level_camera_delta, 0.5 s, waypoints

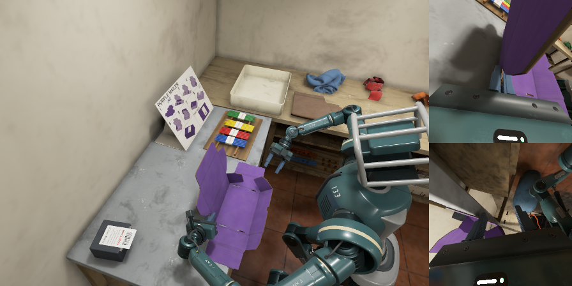R 322 1037 922, -49 62 -62, 86 47 -21, 60. L 16 977 601, 41 39 83, 90 -30 -30, 3. Base. Camera 1803, 2 69 73, 100 -3 0

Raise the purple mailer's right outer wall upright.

R499520497500500500500 L500502500500500500497
